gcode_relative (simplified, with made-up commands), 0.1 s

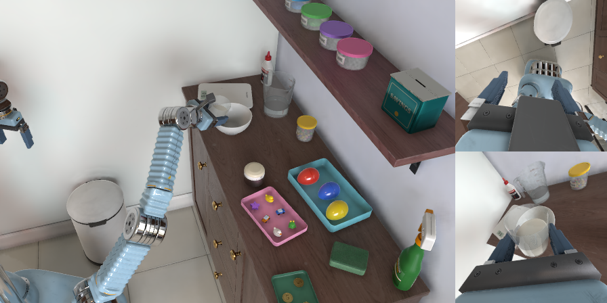R 601 -470 946, 81 -37 -45, -53 -79 -31, 67. L 424 202 839, 0 0 -100, 0 -100 0, 94. Camera -472 -723 1804, 71 14 -69, 20 -98 1

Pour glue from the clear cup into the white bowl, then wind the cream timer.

T1 G91 G1 X15.6 Y6.9 Z-1.1 A3.0 B-2.1 C1.8 S58.3
